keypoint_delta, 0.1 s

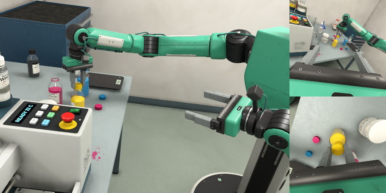R -222 495 997, 0 100 0, -76 0 -65, 33. L 186 331 619, -78 13 61, 58 -22 78, 96. Camera 650, 5 46 89, 99 -11 0

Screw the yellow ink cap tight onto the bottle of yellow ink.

R499504500503499475500499526 L469525532492509496498502490
